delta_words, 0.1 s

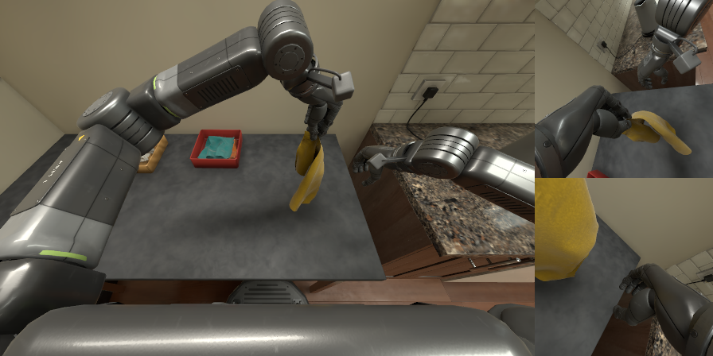R 280 421 327, 0 100 0, -14 0 99, 34, tips 15 22 124, 21 71 125, 4 71 125, -12 71 121, -27 74 109. L 119 278 343, 0 100 0, -84 0 -55, 0, tips 14 -38 125, 21 -51 126, 2 -49 126, -13 -47 122, -28 -49 109. Base. Head 0 53. Camera 594, 0 80 60, 100 0 0

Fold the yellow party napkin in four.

R right 0t500500500i500500500m500500500r500500500l500500500 L up 1 near 1 cw 6 open 1t506464482i498522489m503511494r500499500l500500500 B500500500
